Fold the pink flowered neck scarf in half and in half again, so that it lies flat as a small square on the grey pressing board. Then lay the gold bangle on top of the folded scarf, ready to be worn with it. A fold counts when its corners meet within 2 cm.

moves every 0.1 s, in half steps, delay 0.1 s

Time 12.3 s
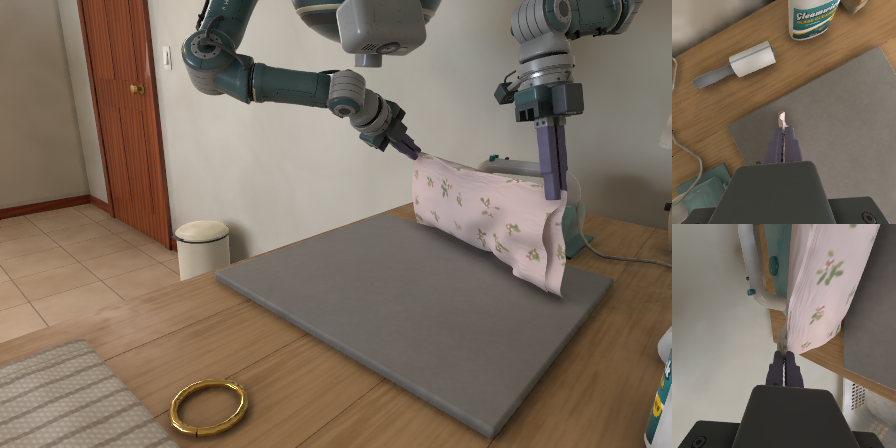C519 R539543471561552560450584477002e450501439 L574544394515595474409503459002e609475446

R417580467486504528500 L422574462499500492500
R416582465486502528500 L422574460499502492500
R416580465484502528500 L422574460499502492500
R419578467485502526500 L422574462499500492500
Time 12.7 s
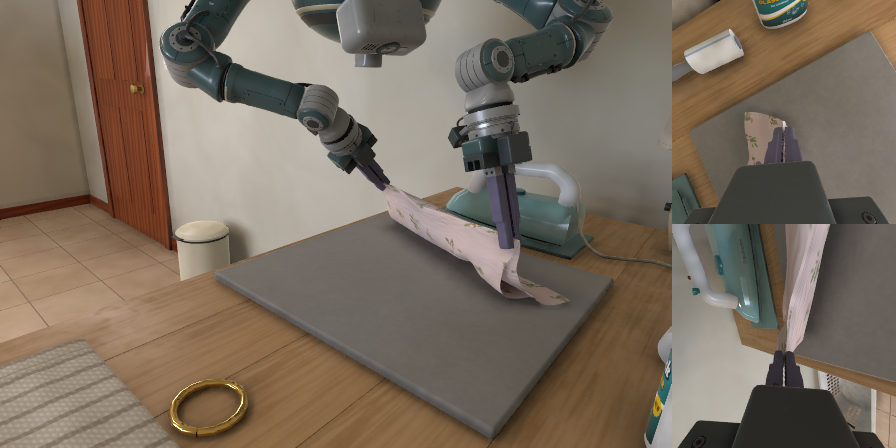C519 R521560463551569551434570471002e440498440 L556561386521594474409509459002e585487433

R421576468485502526500 L426572464499500492500
R434564475489500522500 L439558470
R451546483490500516514 L459540477497502496514
R473526492495500509500 L480522489497500496500
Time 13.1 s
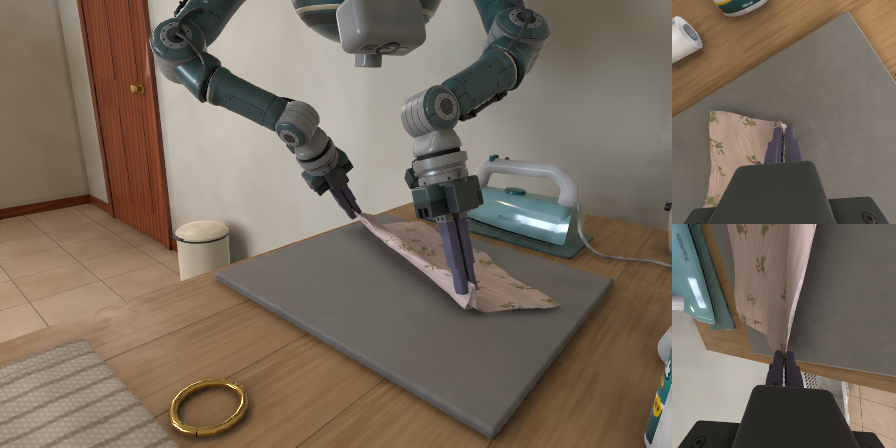C519 R509572458542579545426558467002e437497441 L543572380525593474409513459002e564491431

hold
R494506501 L502502498
R498504500498498502500
hold
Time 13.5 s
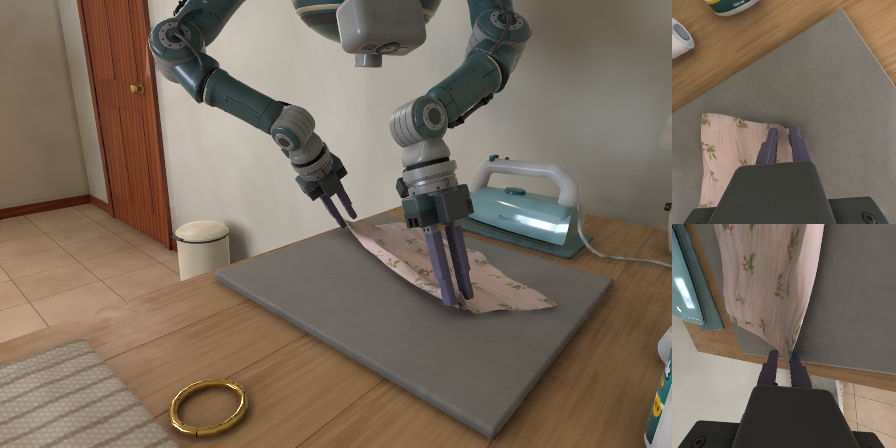C519 R507573458540580544424556467016e436497441 L542573380526593473410514459016e561491431

R500500500
hold
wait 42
R500498500500500500512 L500498498500500500512
R491490495 L491490495
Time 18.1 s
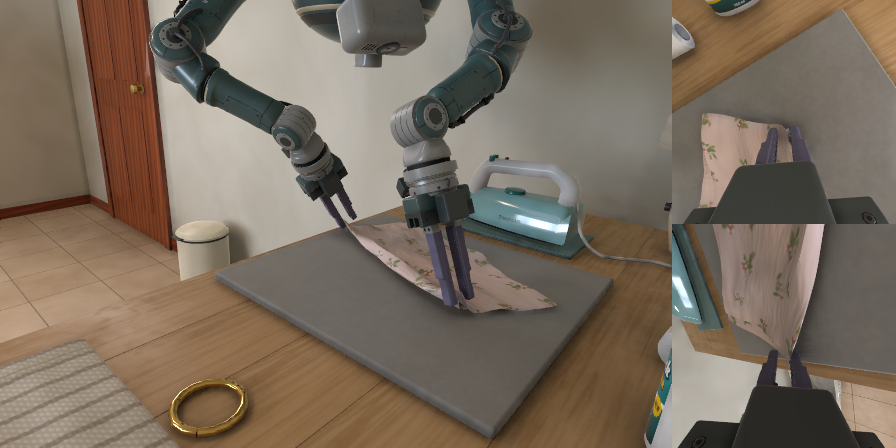C519 R507573458540580544424556466016e436497441 L543573380526593473410513459016e561492431

R481478491500500500524 L479478491500500500524
R468460484 L466460485
R461442483500500500528 L461442483500500500530
R465430483 L465428483
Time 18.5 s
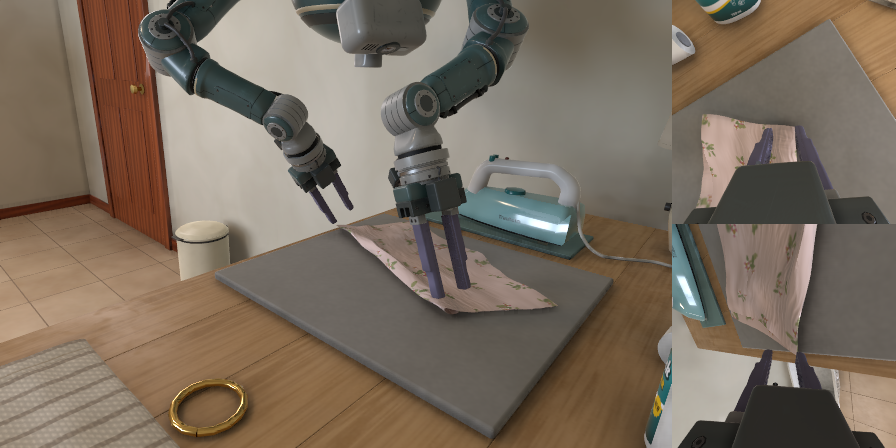C519 R503568456540580544424556466036e433494441 L538568378526593473410513459034e559490430

R472428488 L472426488
R485448494 L485448492
hold
R500496502
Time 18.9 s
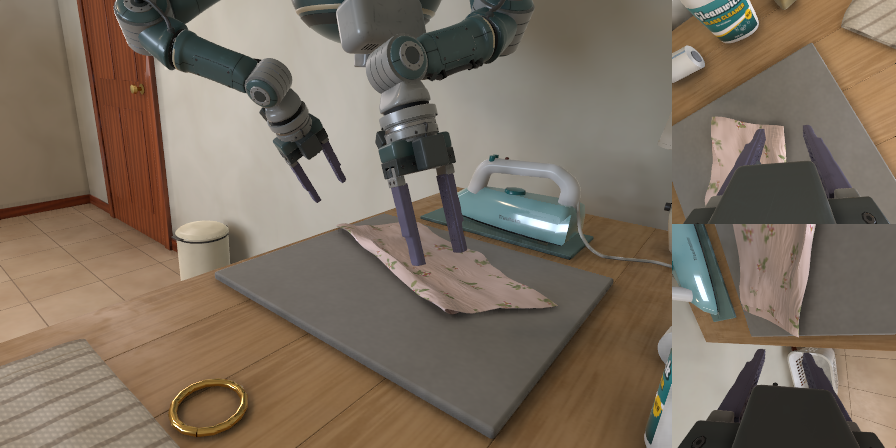C519 R498556453540581544424556466050e425486441 L533556375526593473410513459050e558484426

hold
hold
R503502494504514501510 L509502519498486502510
R509504489509530505500 L518504540499470504500
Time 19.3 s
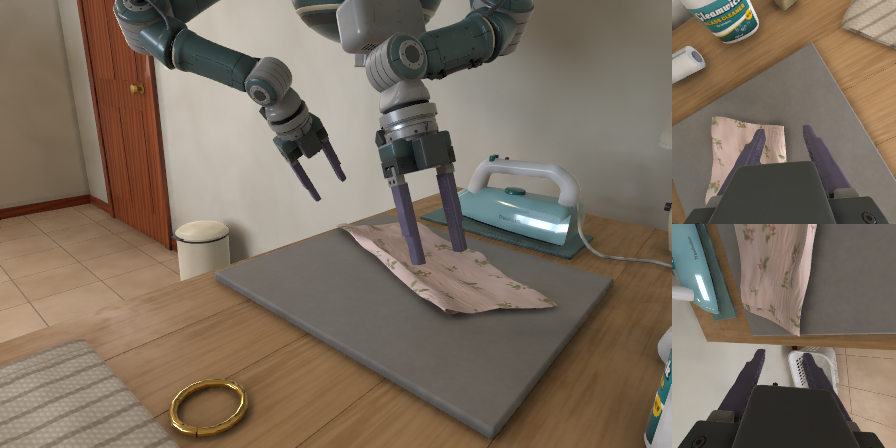C519 R498556454540580544424556467050e425486441 L533556375526593473410513459050e558484426

R510504484513546506500 L529506561499454504500
R510504484517554508500 L532506572497444505500e539528521
R506506487521558509500 L535508580496438503500e541524523
R505506491525558509500 L538508582496436501500e538512513
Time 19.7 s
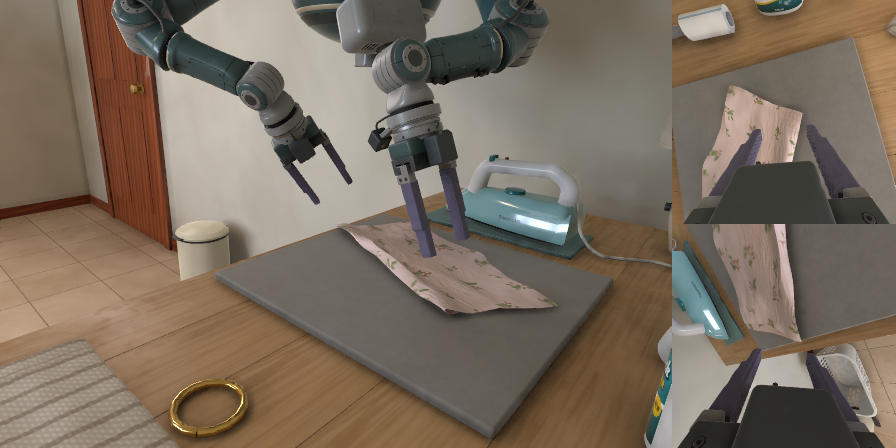C519 R500556451549578538416554497060e423486443 L539557387530593480427509432060e565487428

R505506489528556510500 L537508580498436498500e533502506
R506506485528556510500 L535506578497436496500e529498504
R513508476530554512500 L535506578497436492500e523498505
R518508467532552512500 L535506576496438488500e517500506
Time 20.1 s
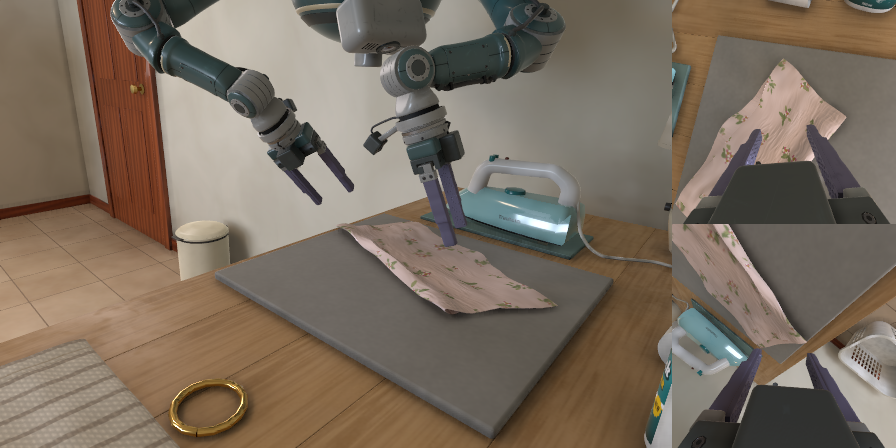C519 R501558448557576532420545539060e421486447 L546558403537593492462508408060e572489430

R530510451534552511500 L535506576498436486500e512498502
R540512438534552511500 L535506576498438484500e510494499
R555512418534550513500 L532504572496440482500e505492495
R564514406534546515500 L529504567495444478500e501494496
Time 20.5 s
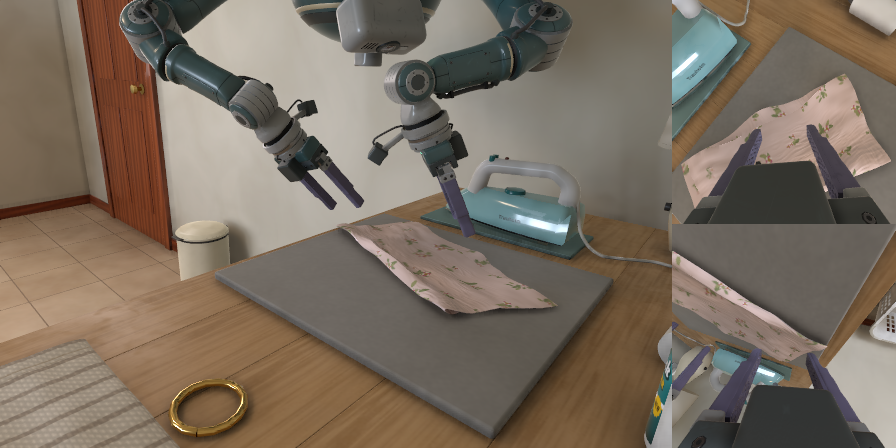C519 R508560436562573528439522576060e428490443 L554560420547588509508506401060e575488431

R571514397534542515500 L526506559497446476500e493496495
R567516402530538514500 L523508549497452478500e489498493
R550520426519526509500 L515516534498470486500e492502499
R532526453 L509520521
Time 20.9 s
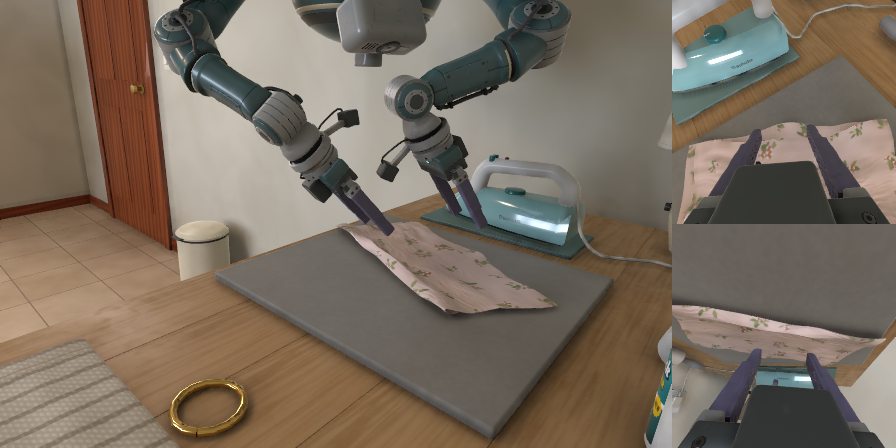C519 R521563418563573528459500591060e446494433 L559561429554581523538500408060e574488430

R513522478 L504516512
L501508504500500500500
hold
R498500500
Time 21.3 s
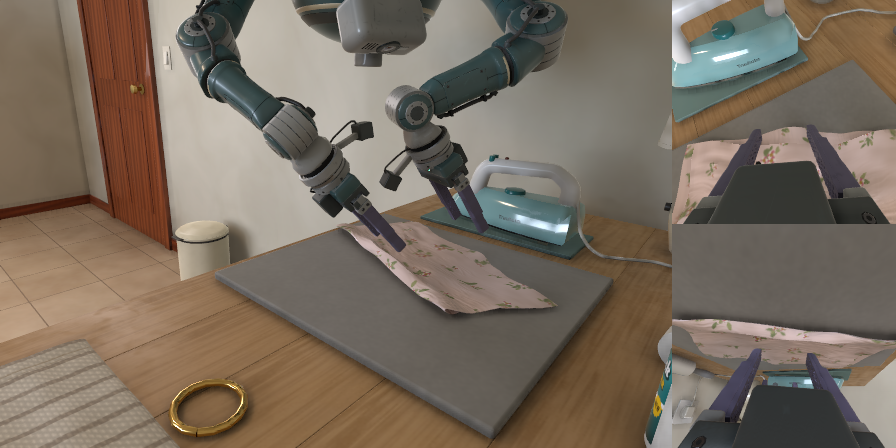C519 R523566415563573527460500592060e451495432 L559563431554581523539500408060e574489431

hold
R507502505
R518506512498504500500
R529516518498506500500
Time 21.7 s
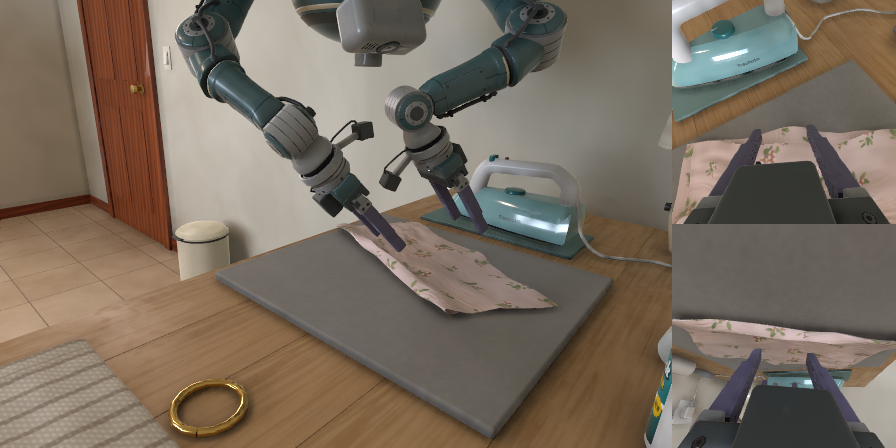C519 R523566415563573527461500592060e450495433 L559564431554581523539500408060e574489431

R531530522500508500500
R529540518500508500500
R520542513500506500500
R511532509500504500500
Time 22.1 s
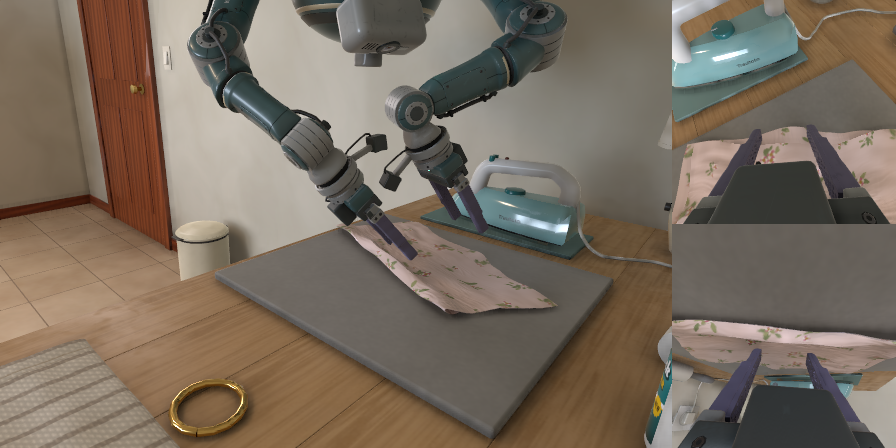C519 R530573419564573523466500594060e455499435 L559563431554581523539500408060e574489431

hold
hold
R498500498
hold
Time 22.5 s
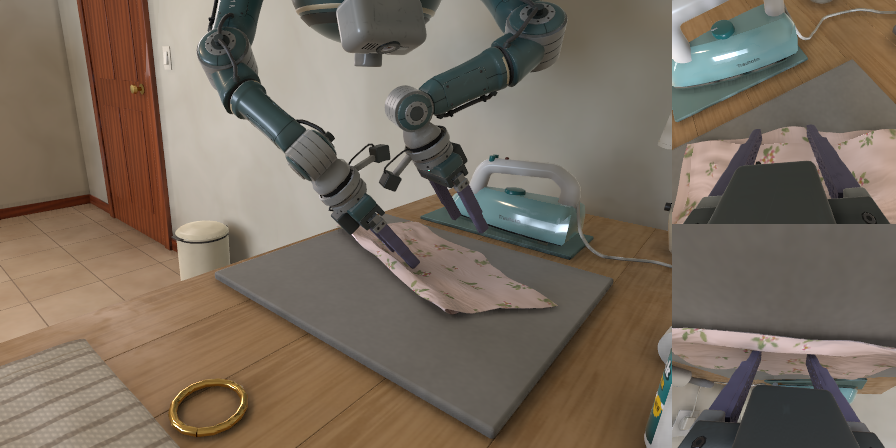C519 R530575420564573523467500594060e457500436 L559563431554581523539500408060e574489431

hold
R500502500
R500504498
R502506500
R500506500500500502500
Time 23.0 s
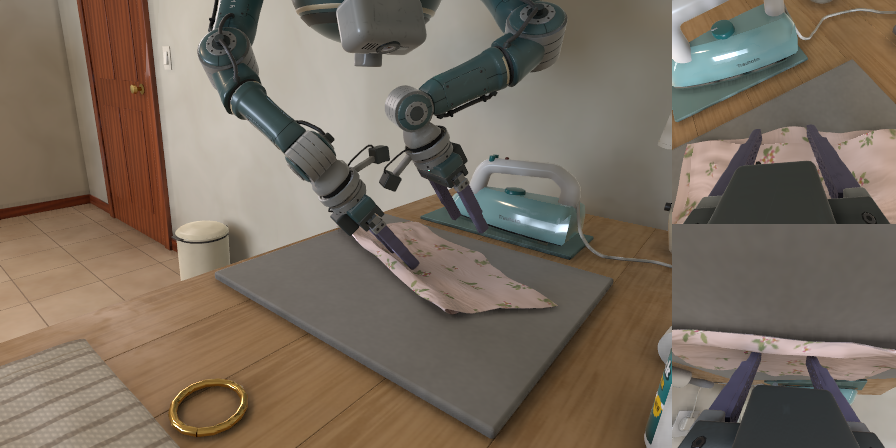C519 R530575419564573523467500594060e457500436 L559563431554581523539500408060e574489431

R494506501500498502500
R488506498500496500500
R479508497500492500500
R473508496500490502500 L498500500
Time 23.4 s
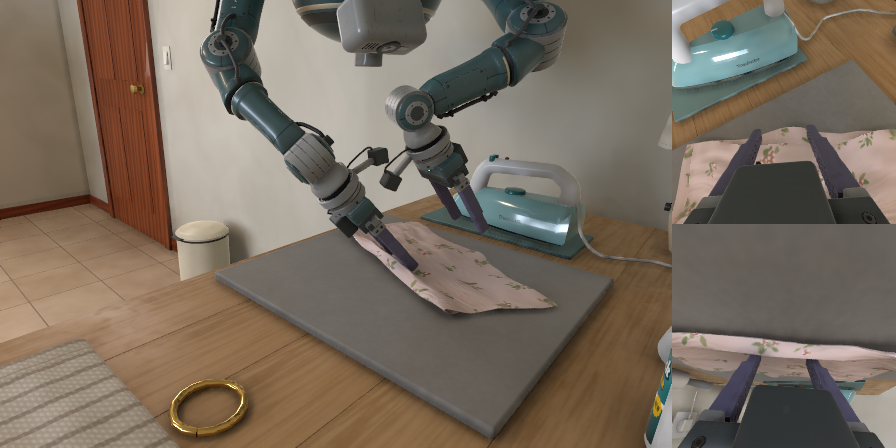C519 R529576419564573524465500594060e458500436 L559563431554581523539500408060e574489431

R467508496498490502500
R467506496498492502500
R476506499498494502500
hold
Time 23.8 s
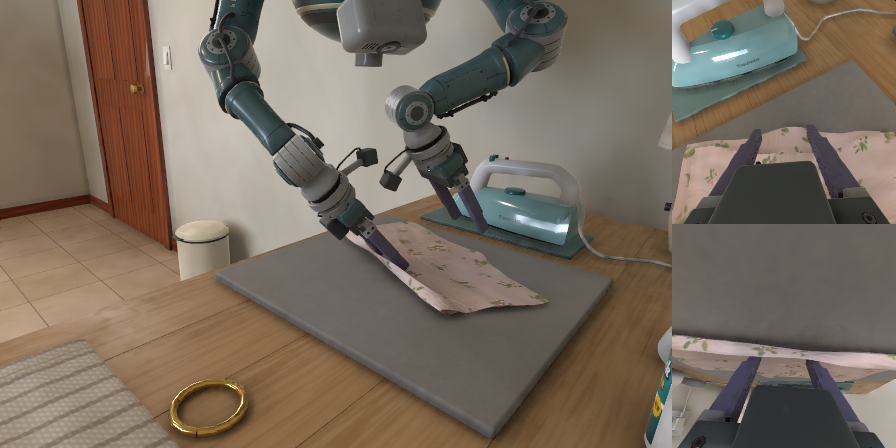C519 R525576419563573528460500592060e458500436 L559563431554581523539500408060e574489431

hold
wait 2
R490494499
R481490497499498504500
R473488492
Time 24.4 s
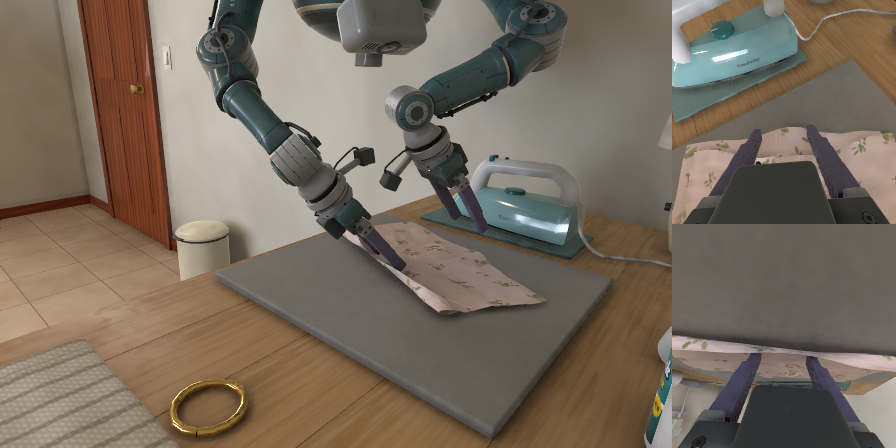C519 R523575418562573528459500591060e456499435 L559563431554581523539500408060e574489431

R472496488
R474500487500502500500
R480504489
R489504493
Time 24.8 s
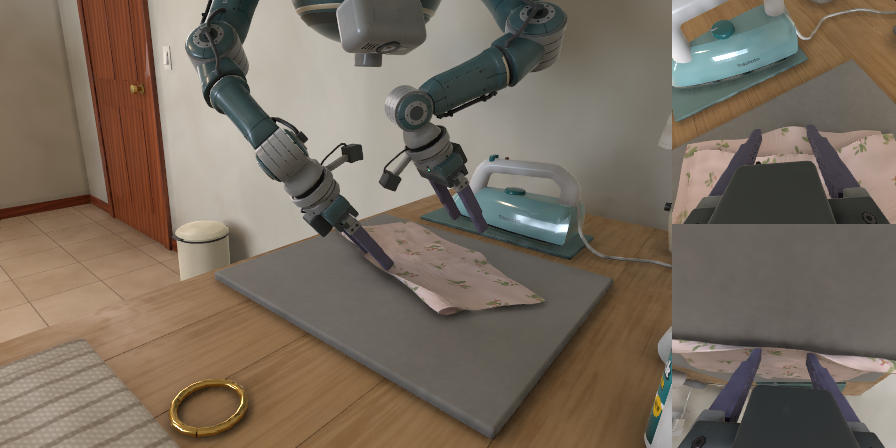C519 R518575416561574528459500591060e453498435 L559563431554581523539500408060e574489431

hold
R500500500
hold
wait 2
L489516491499502504500
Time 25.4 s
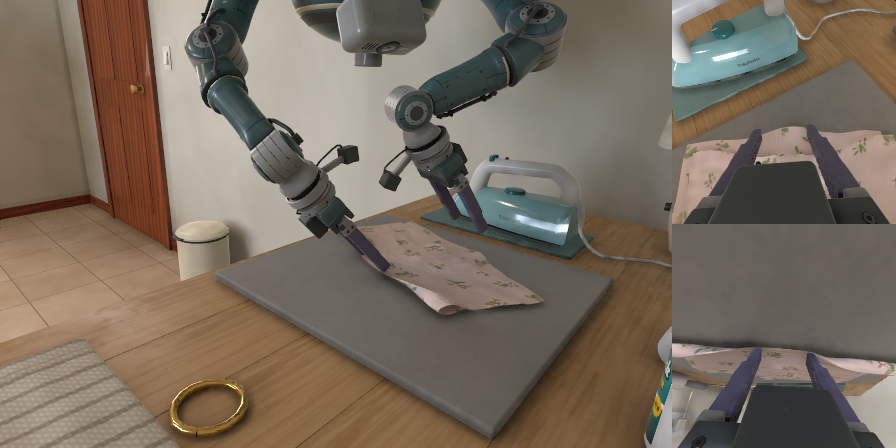C519 R517575416561574528459500591060e453498435 L559563431554581523539500408060e574489431

L476532485497504506500
L467544480495508511500
L469546482494510513500
L480542487494508513500
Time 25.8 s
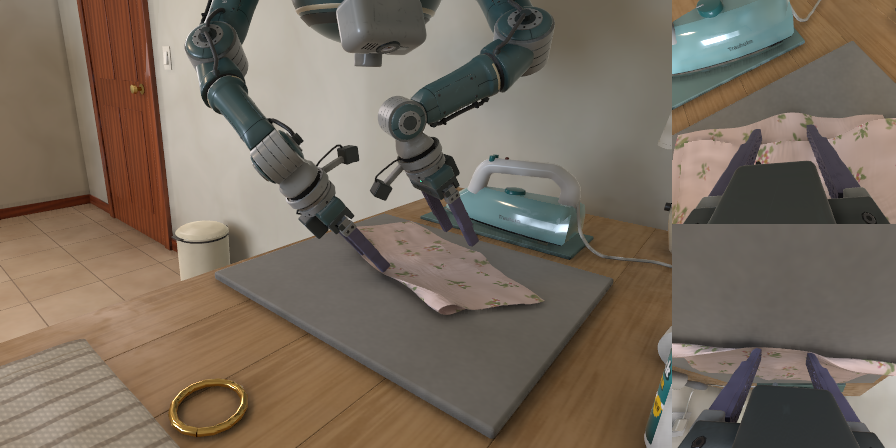C519 R517575416561574528459500591060e453498435 L554571428550585519535500406060e569491432

L489534491495506511500
L495520495
hold
hold
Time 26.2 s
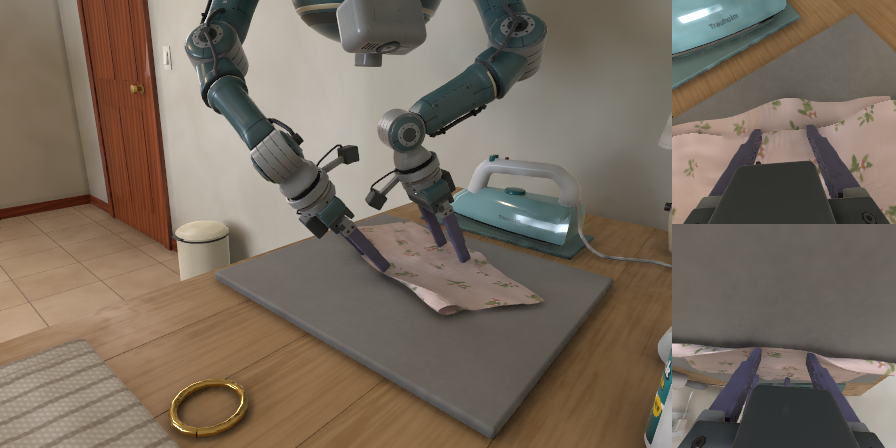C519 R517575416561574528459500591060e453498435 L552575426546587516533500406060e568493433

L500500500
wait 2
L500502500
L500504500500500502500
hold
L500502502
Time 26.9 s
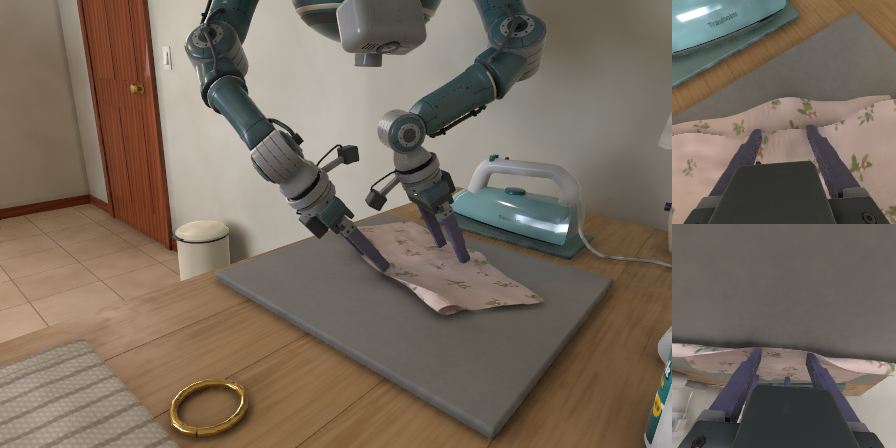C519 R517575416561574528459500591060e453498435 L552576426546588516533500406060e568493433

L497500506500496500500
L496502513500492500500
L494502515500490500500
L494502517500490500500
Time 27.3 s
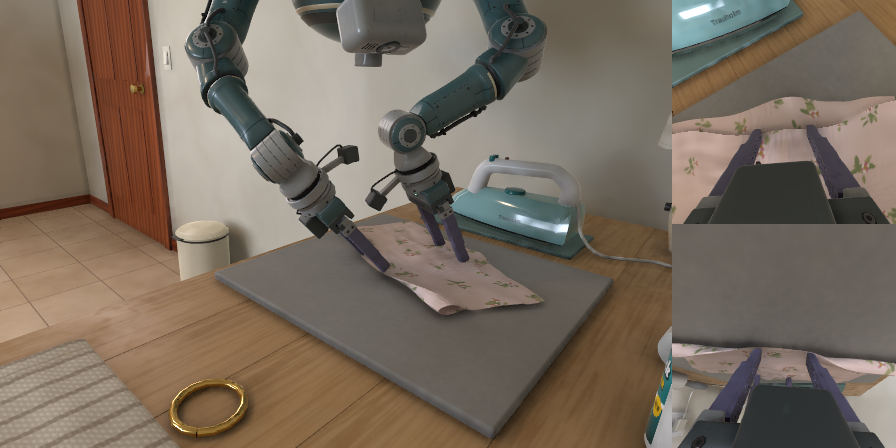C519 R517575416561574528459500591060e453498435 L552576428545588517536500407060e569493433

L492502517500488500500
L494502515500490500500
hold
hold
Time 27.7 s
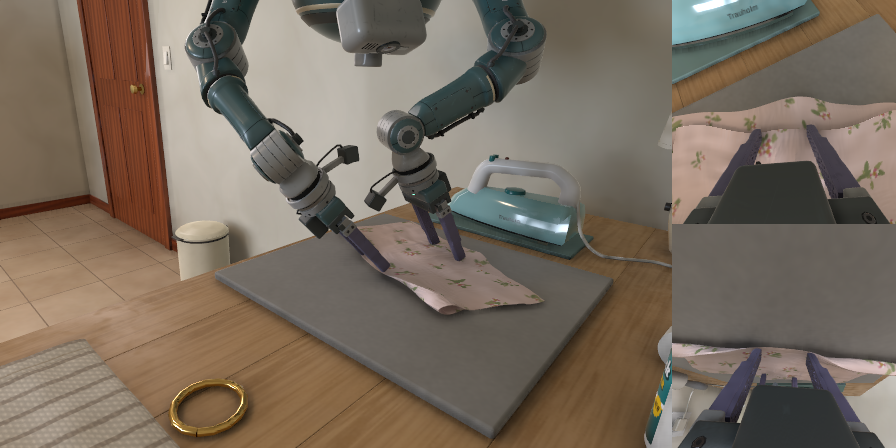C519 R517575416561574528459500591060e453498435 L550576431544588520542500409060e569494434

hold
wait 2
L502486502502500498500
L504474501501500494500
L518476498504504487500
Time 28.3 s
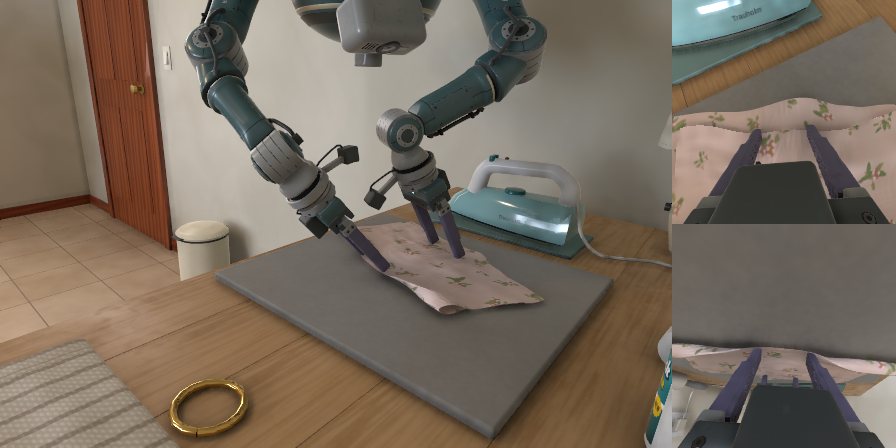C519 R517575416561574528459500591060e453498435 L551575431544587521542500409060e569494434

L527490494508508483500
L524498495508506487500
L510498497503502494500
hold
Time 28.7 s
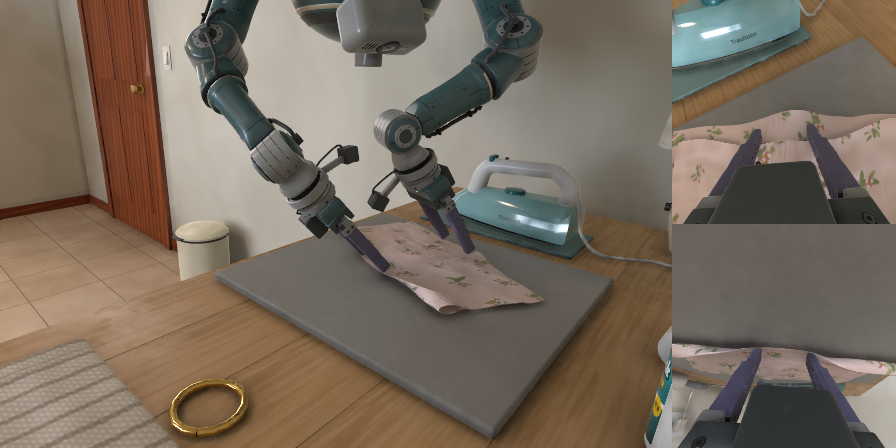C519 R517575416561574528459500591060e453498435 L555573430553582523539500408060e567493433

L500500500
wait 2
L492506489497506506500
L485510480496510515500
L485516480494510515500
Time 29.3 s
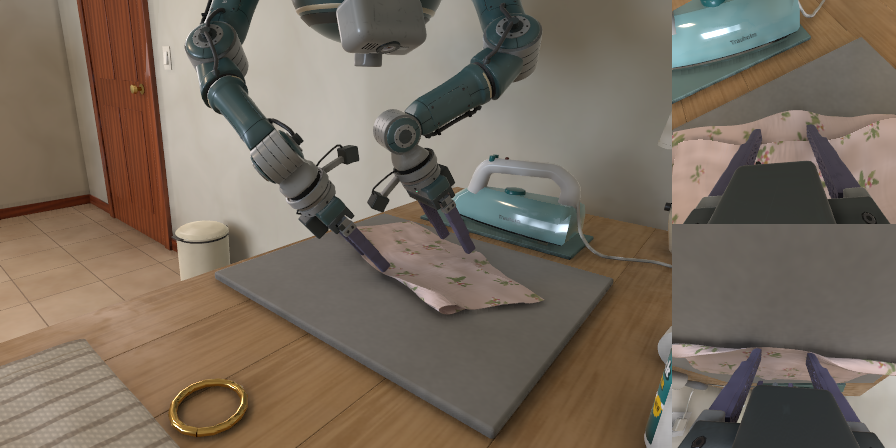C519 R517575416561574528459500591060e453498435 L554573430552583521538500408060e567493433

L490520489496508513500
L495520497497504506500
L498514498
hold
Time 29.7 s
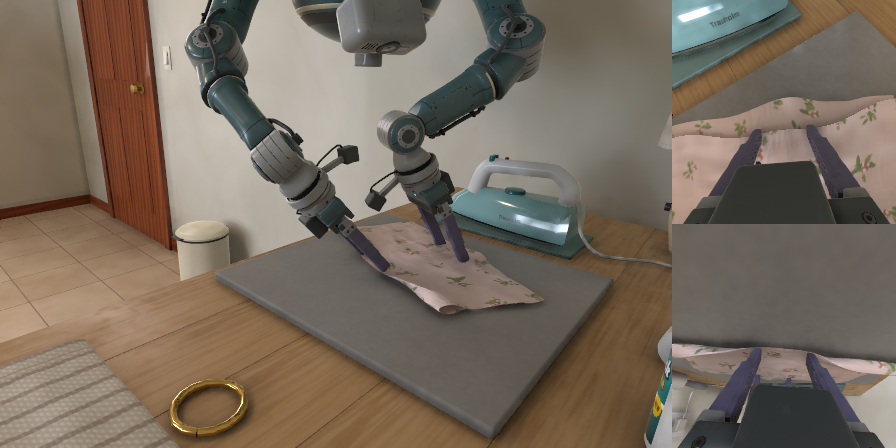C519 R517575416561574528459500591060e453498435 L552576427546587516533500406060e568493433

L500506500
L498506502500498502500
L497506506500496502500
L495506511500494500500
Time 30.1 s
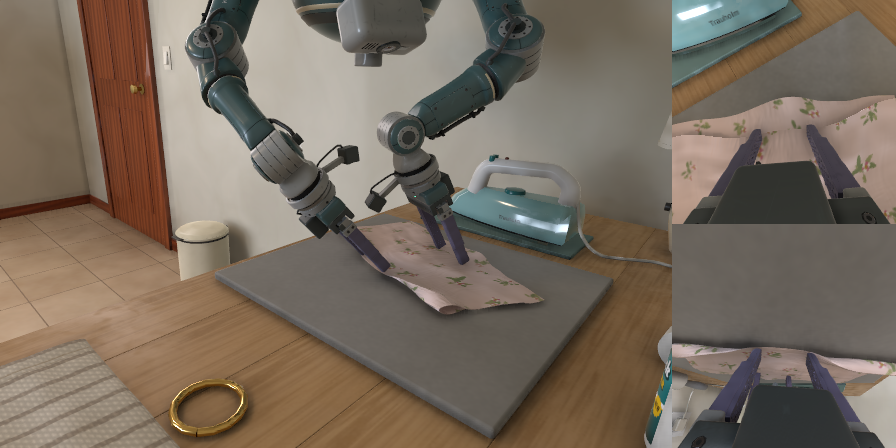C519 R518575416561574528459500591060e453498435 L552576427546587517534500406060e568493433

L492506515500492500500
L491506519500492502500
L491506519500492502500
L493506519500492502500
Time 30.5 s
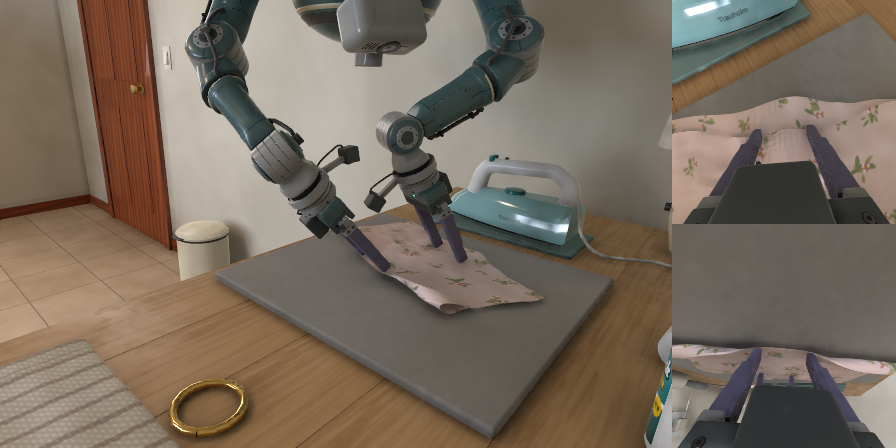C519 R518575416561574528459500591060e453498435 L551576429545587518538500407060e568494433

L494506517
hold
L497506510500498500500
L497506508
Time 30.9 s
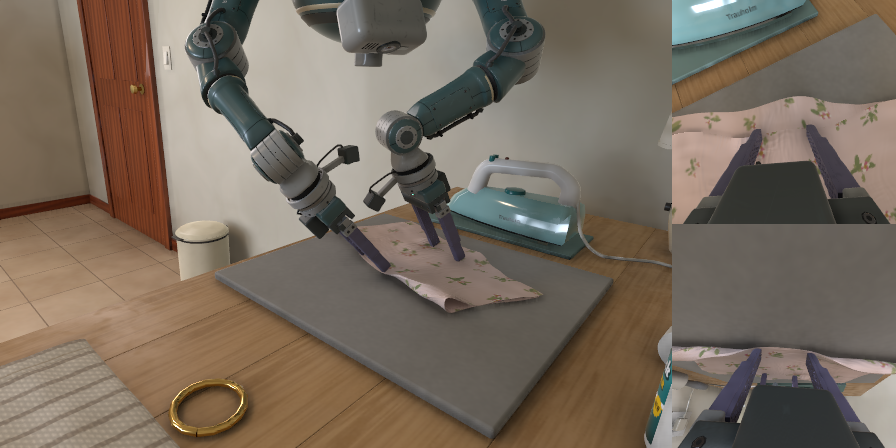C519 R518575416561574528459500591060e453498435 L551576430544587519540500409060e568494434

hold
hold
L499494506502498500500
L503482506504498497500
L516478500507502489500
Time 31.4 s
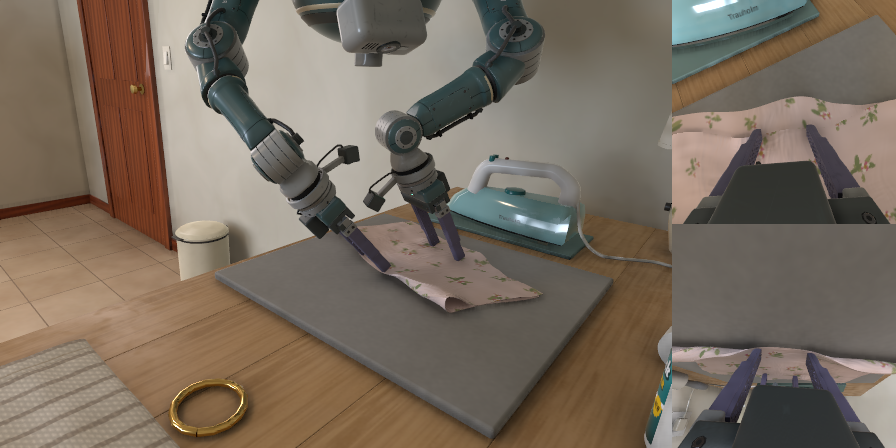C519 R517575416561574528459500591060e453498435 L550576431545587521541500409060e568494433

L528486496508504483500
L522494497506504487500
L510498501503502494500
hold
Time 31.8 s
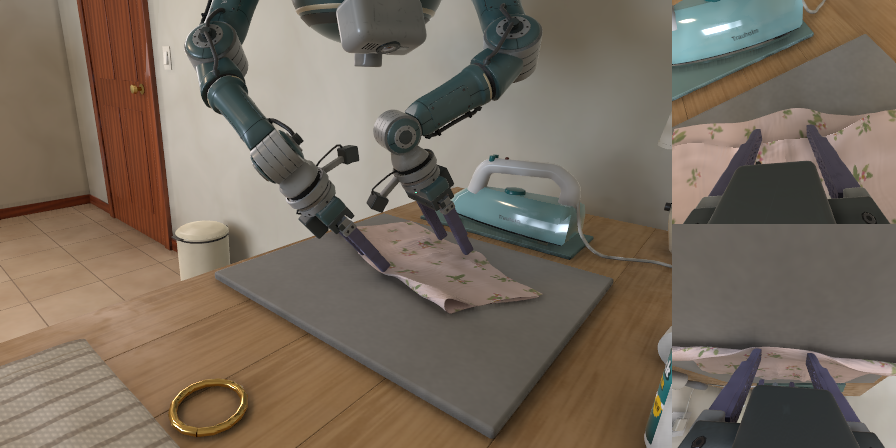C519 R517575416561574528459500591060e453498435 L554573431552582523540501408060e567493433

hold
R506500503499502496500 L500508500
R511502505501504494500 L500516500500500498500
R511508505 L498522500
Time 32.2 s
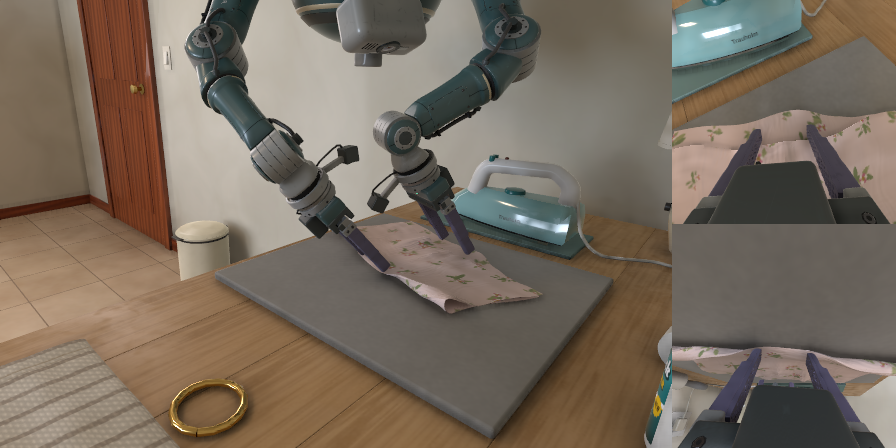C519 R518575416563573527460500592060e453499436 L554574430553582523540500408060e565494433

R506514503 L498520500
L500512498
hold
hold
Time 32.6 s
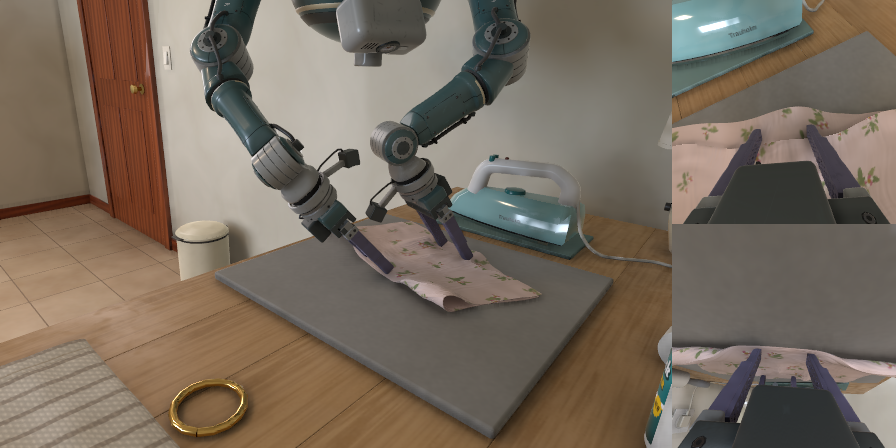C519 R519576416564572527461500592060e455499436 L554576430554581523540500408060e563495434

hold
R502506502498500500492 L500506500500500502492
hold
hold
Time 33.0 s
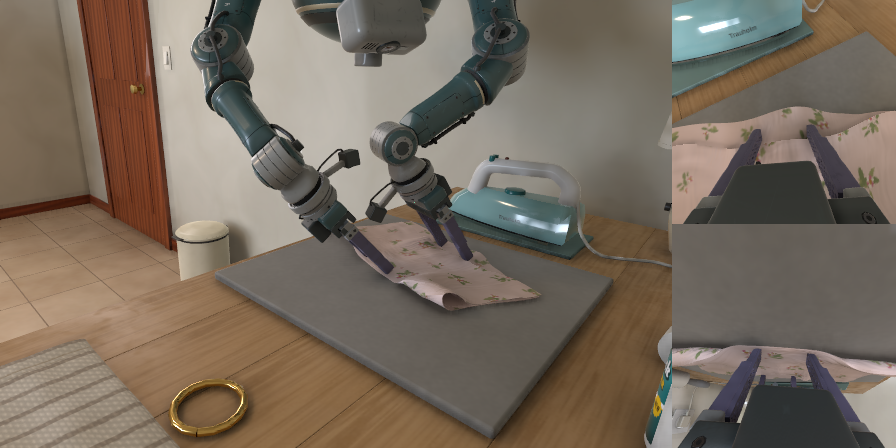C519 R519576416564572528461500592060e455499436 L554576430554581524540500408060e563495434

hold
L500506502500500502492
R500506500498500500492
L500506502500500502492
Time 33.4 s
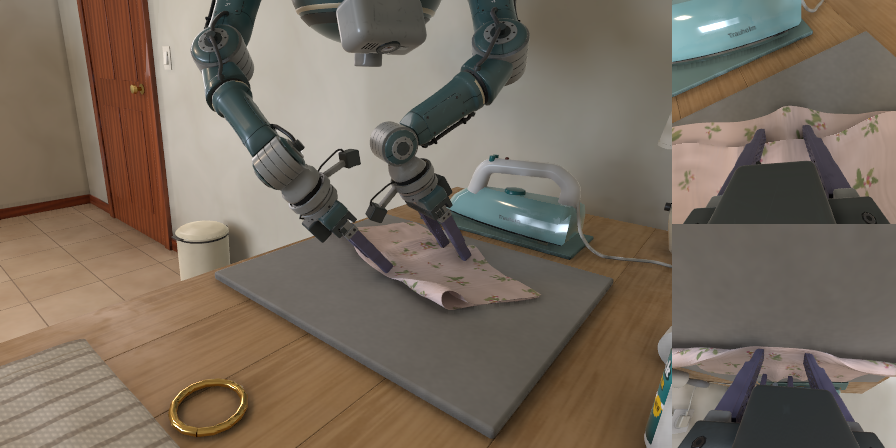C519 R519576417564572528460500592053e455499436 L554576430554581523540500408047e563495434

R500506498498502500492
L498506502500500502492
R500506500498502500492
L499506504500500502492
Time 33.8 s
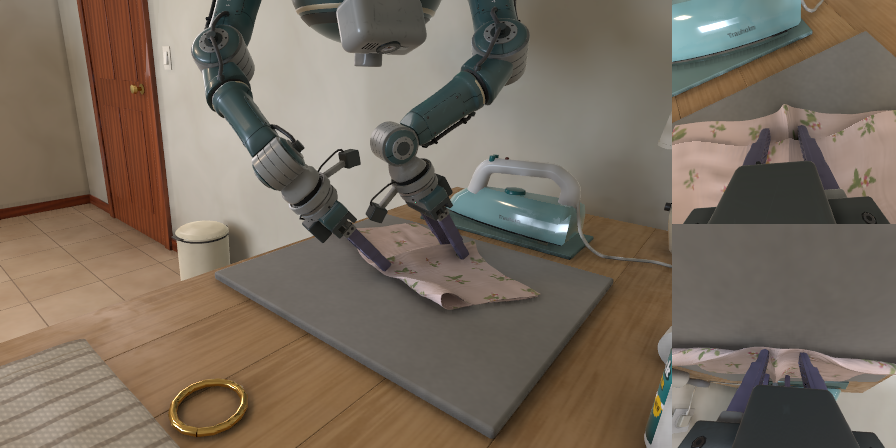C519 R519576417564571528461499592036e455499436 L554576430554581523540500408034e563495434

R500506498498500502492
L501506504500500502492
R500506498496500501492
L500506502500500500492
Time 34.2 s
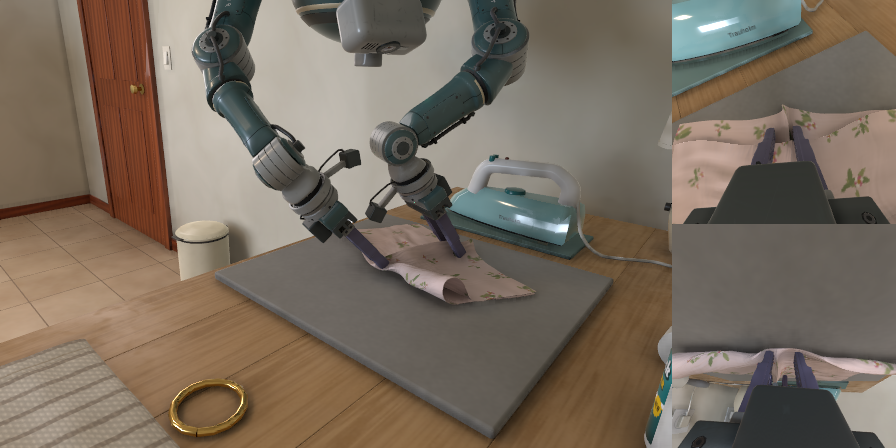C519 R520576417564571528460499592026e456499436 L554576430554581523540500408021e563495434

R498506500498500500492
L501506504500500502494
R498506500498500502494
L501506504498500502497
